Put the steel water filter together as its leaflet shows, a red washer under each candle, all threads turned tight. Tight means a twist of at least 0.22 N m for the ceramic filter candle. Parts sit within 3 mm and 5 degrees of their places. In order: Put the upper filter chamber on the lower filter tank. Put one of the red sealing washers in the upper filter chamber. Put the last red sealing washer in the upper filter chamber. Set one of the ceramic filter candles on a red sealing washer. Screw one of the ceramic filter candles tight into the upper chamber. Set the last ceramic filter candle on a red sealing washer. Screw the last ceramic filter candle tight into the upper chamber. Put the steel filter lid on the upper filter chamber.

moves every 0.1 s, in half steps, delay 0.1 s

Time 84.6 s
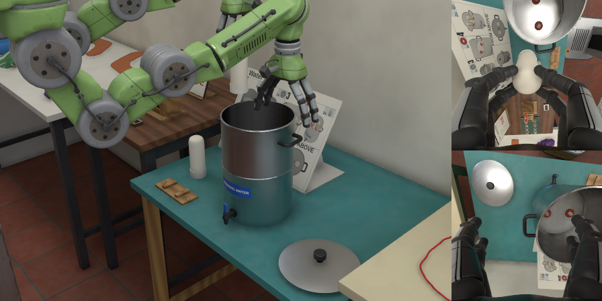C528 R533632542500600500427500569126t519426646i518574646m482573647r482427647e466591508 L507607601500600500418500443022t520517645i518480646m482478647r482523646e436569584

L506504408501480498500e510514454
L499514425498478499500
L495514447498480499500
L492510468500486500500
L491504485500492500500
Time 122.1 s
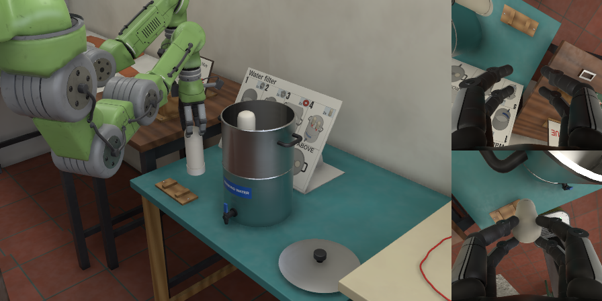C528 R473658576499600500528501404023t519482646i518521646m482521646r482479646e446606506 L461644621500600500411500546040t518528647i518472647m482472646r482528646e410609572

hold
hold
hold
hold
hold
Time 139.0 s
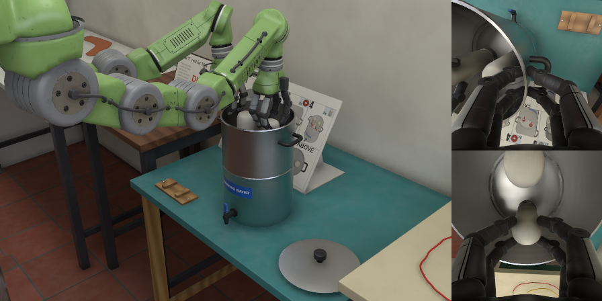C528 R525649563500600500568500574028t519479646i518522646m482524646r482476647e476611507 L500649587512598488430517569000t518505645i518494646m482494646r482505645e426610561

R496490494500402500500
R498494495500394500500t499497500i500503500m500502500
R499496493500392500500t499497500r500499500
R498496495500392500500m500501500r500499500
R498498495500392500500
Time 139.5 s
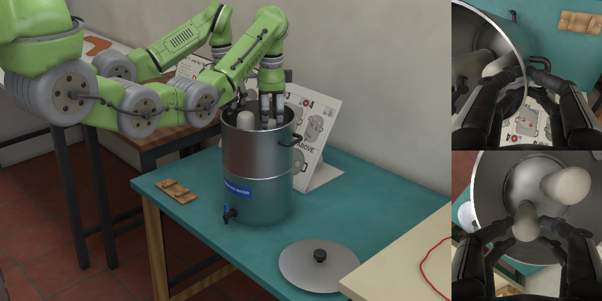C528 R525647563500600500487500599035t519475646i518526646m482526646r482474647e477609507 L500649587512598488429517569000t518505645i518494646m482494646r482505645e426610561

R496498494500390500500
R496496494500390500500
R497498497500392500500i500501500
R497498497500392500500
R497496497501392498500
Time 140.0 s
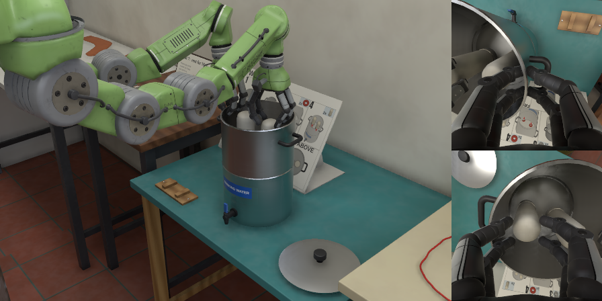C528 R525647563499600500409499541037t518473646i518526646m482526646r482473647e476606507 L500649587512598488429517569000t518505645i518494646m482494646r482505645e426610561

R496496494501392498500
R496498494500392500500
R497498497500392500500
R497498497500392500500
R497498497500392500500
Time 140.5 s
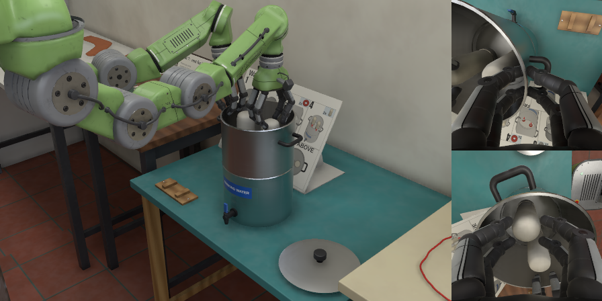C528 R525647563500600499418499443038t518473646i518527646m482526646r482473647e475603506 L500649587512598488429517569000t518505645i518494646m482494646r482505645e426610561

R497498497502392501500
R498498495502390501500
R498498495500390500500
R498498495501392498500
R497496497501392498500
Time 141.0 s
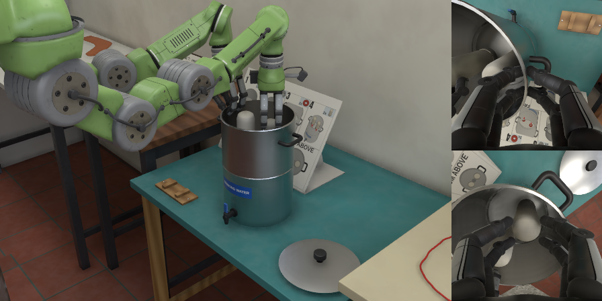C528 R525647563500600499506499400038t518473646i518527646m482526646r482473647e475598506 L500649587512598488429517569000t518505645i518494646m482494646r482505645e426610561

R497498497500394500500
R497502497500410500500
R498506495500430500500
R497504497500462500500
R497500497502488501500
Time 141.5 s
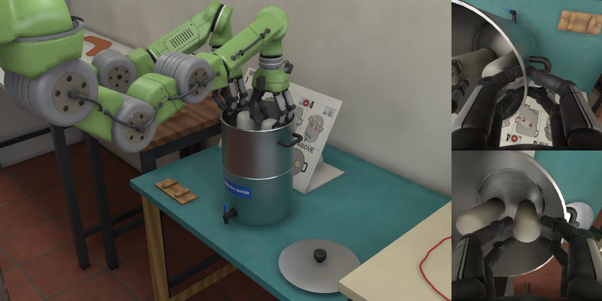C528 R525648563501600499581499441038t518473646i518527646m482526646r482473647e474594505 L500649587512598488430517569000t518505645i518494646m482494646r482505645e426610561

hold
R498498495
Rt500502500i500498500m500498500r500503500
R498502495t500504500i500496500m500496500r500505500
R497504497500502500500r500505500
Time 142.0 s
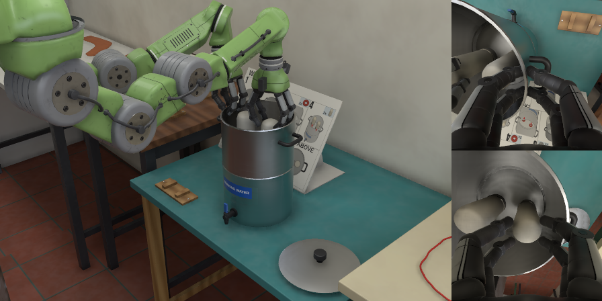C528 R525648563500600500584500445036t518474646i518526646m482526646r482474647e474594505 L500649587512598488429517569000t518505645i518494646m482494646r482505645e426610561

R497502497500510500500t500504500i500496500m500496500r500504500
R497498497500522500500t500499500i500499500m500499500r500501499
R498500495500546500500t500512496i500481494m500481493r500520493
R497500497500570500500t500524490i500466484m500465483r500535483
R497498497500592500500t500523490m500467484
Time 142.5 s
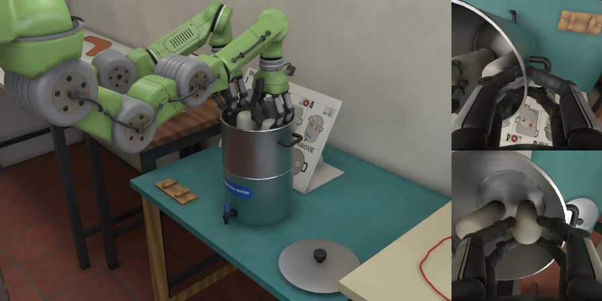C528 R525649563500600500567500426028t518479645i518522646m482521646r482479646e474596505 L500649587512598488430517569000t518505645i518494646m482494646r482505645e426610561

R497498497500608500500t500520491i500469485m500469485r500532484
R497498497500614500500t500520491i500468484m500468484r500533483
R497498497500616500500t500521491i500467484m500466483r500534483 Lt499471480i501545461m501545460r501458467
R495498496500616500500t500520492i500468485m500468485r500533484
R495498496500614500500t500519492i500469486
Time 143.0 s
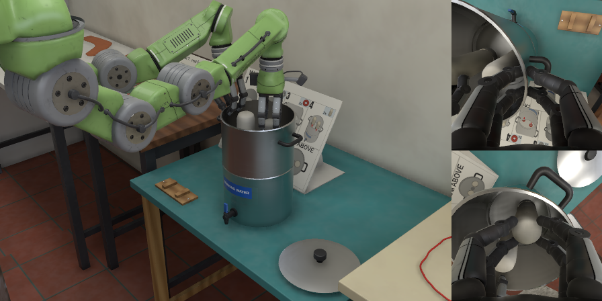C528 R525649563500600500472500404026t519480645i518522646m482521646r482479646e475601506 L500649587512598488430517569000t518505645i518494646m482494646r482505646e426610561

R497498497500616500500t499518492i500470486m500470485r500531485
R497498497500616500500t499518493i500471487m500471487r500530486
R495498496500616500500t499517493
R495498496500614500500i500472487m500472487
R495498496500614500500i500472488r500529487
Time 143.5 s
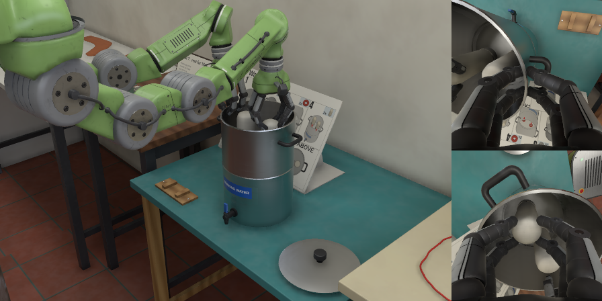C528 R525649563500600500402500480026t519480645i518522646m482521646r482479646e475605506 L500649587512598488430517569000t518505645i518494646m482494646r482505646e426610561

R495498496500616500500
R495498496499616502500
R495496496499616502500 Li501545461m501546459r501458467
R495496496500616500500 L497494497
R495496496500614500500
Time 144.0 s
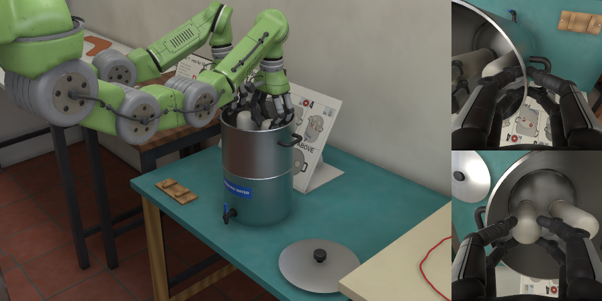C528 R525649563500600500437500578026t519480645i518522646m482521646r482479646e476608507 L500649587512598487430517569000t518505645i518494646m482494646r482505646e426610561

R495496496500614500500
R495496496500616500500t500516493i500473488m500473488r500528487
R495496498500616500500
R495496498500612500500
R495496498500594500500
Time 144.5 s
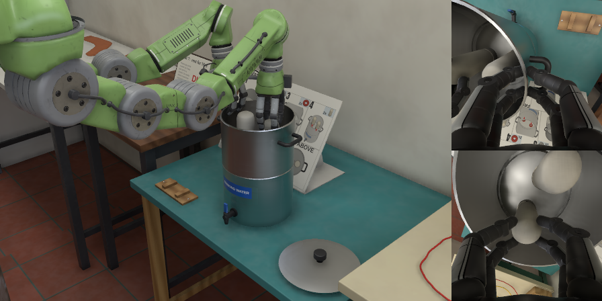C528 R525649562500600500539500592026t519480645i518522646m482521646r482479646e476611507 L500649587512598488430517569000t518505645i518494646m482494646r482506646e426610561

R495496498502570501500
R496496498502538501500
R497496497500514500500
R495496496 L497496497
hold
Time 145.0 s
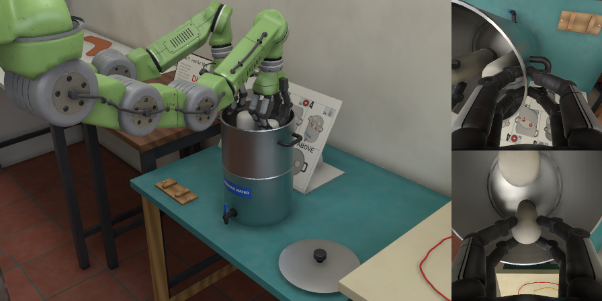C528 R525649563500600500575500566026t519480645i518522646m482521646r482479646e476611507 L500649587512598488430517569000t518505645i518494646m482494646r482506646e426610561

Rt499511496i500480492m500480492r500521492
Rr500522492
R495494496t499507498i500485495m500485495r500516495
R495492496500494500500t499499500i500496498m500497498r500504498
R497488497500476500500t500494501i500504500m500505500r500495500
R497484497500452500500t500493501i500505500m500506500r500494500
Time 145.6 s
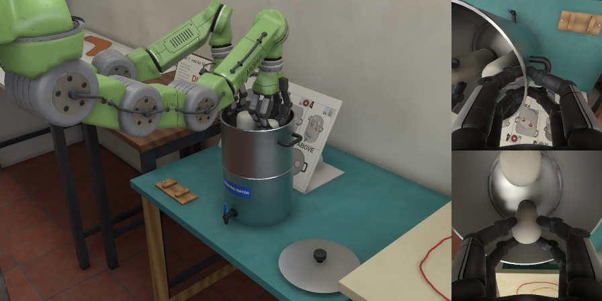C528 R525649563500600500572500570028t519478646i518522646m482522646r482479646e476611507 L500649587512598488430517569000t518505645i518494646m482494646r482506646e426610561

R495486496502420501500t500494501i500506501m500507501r500493500
R495494496500396500500t500498501m500504501r500496501
R496496494500386500500i500501500r500499500
R496496494500384500500
R498498495500384500500m500499500r500501500
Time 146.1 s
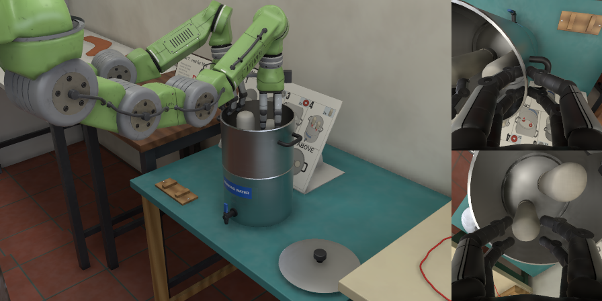C528 R525647563500600500495500600039t519473647i518527646m482528647r482472646e476609507 L500649587512598488430517569000t518505645i518494646m482494646r482506646e426610561

R497496497500384500500
R497496497500382500500
R496498494500384500500
R496498494500384500500
R498498495500384500500
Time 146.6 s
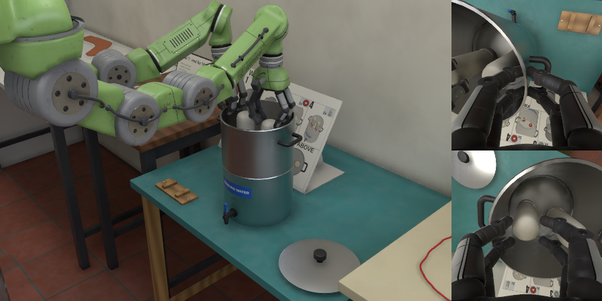C528 R525647563499600500409500541038t519473647i518527646m482527647r482473647e476606507 L500649587512598488430517569000t518505645i518494646m482494646r482506646e426610561

R497496497502384501500
R497496497502384501500
R497498497501384498500
R497498497501384498500
R497498497500384500500
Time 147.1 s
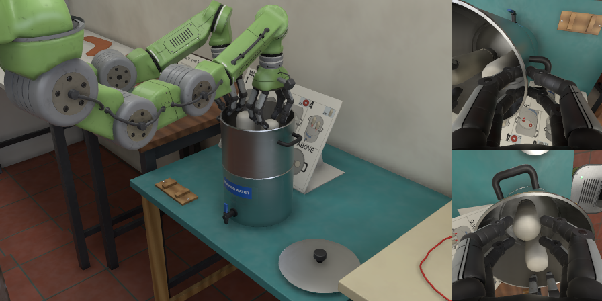C528 R525647563500600500422499438038t519473647i518527646m482527647r482473647e475602506 L500649587512598488430517569000t518505645i518494646m482494646r482506646e426610561

R498498495500384500500
R498498495501384498500
R497498497502384501500
R497498497500384500500
R498496495501388498500
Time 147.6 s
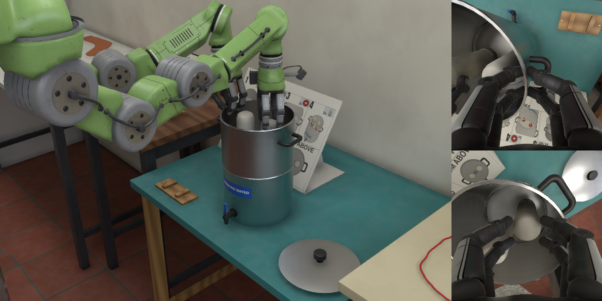C528 R525647563500600499519499402038t519473647i518527646m482527647r482473647e474597505 L500649587512598488430517569000t518505645i518494646m482494646r482506646e426610561

R495502496500406500500
R497506497500428500500
R497504497502460501500
hold
R498498495500498500500
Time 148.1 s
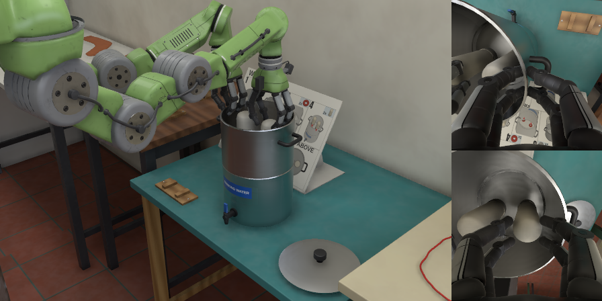C528 R525648563500600500575500434038t519473647i518527646m482527647r482473647e474594505 L500649587512598488430517569000t518505645i518494646m482494646r482506646e426610561

hold
hold
R497502497t500504500i500498501m500497500r500503500
R497504497500502500500t500506500i500496501m500495500r500505500
R497502497500510500500m500495500
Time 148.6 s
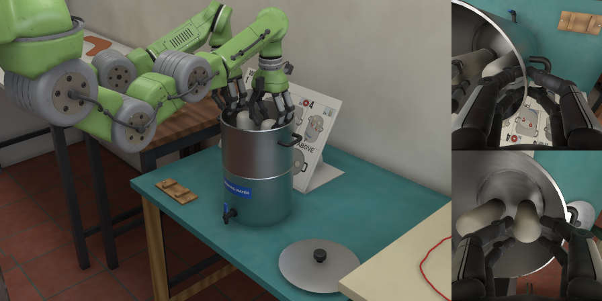C528 R525649563500600500575500434036t519475647i518526647m482526647r482474647e474594505 L500649587512598488430517569000t518505645i518494646m482494646r482506646e426610561

R497498497500524500500t500501500i500498500m500499500r500501500
R497498497500546500500t500506498i500492498m500493498r500507498
R497498497501568498500t500510496i500486495m500487495r500513496
R497500497500588500500t500511496i500485495m500485495r500514495
R497498497500602500500t500509497i500487495m500487496r500511496
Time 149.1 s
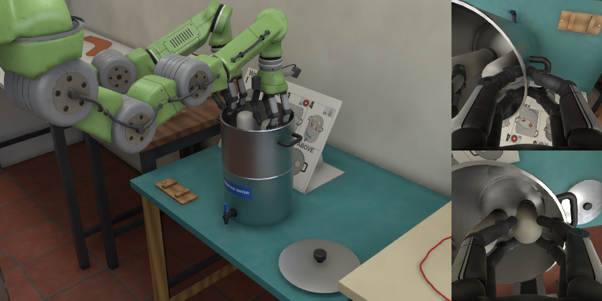C528 R525649563500600500542499409027t519480646i518522646m482522646r482479646e474596505 L500649587512598488430517569000t518505645i518494646m482494646r482506646e426610561

R497498497500606500500t500509497i500486495m500486495r500513496
R497498497500606500500t500510496i500484494m500484494r500515495
R497498497500608500500t499511496
R497498497500608500500t499510496
R495498496500606500500
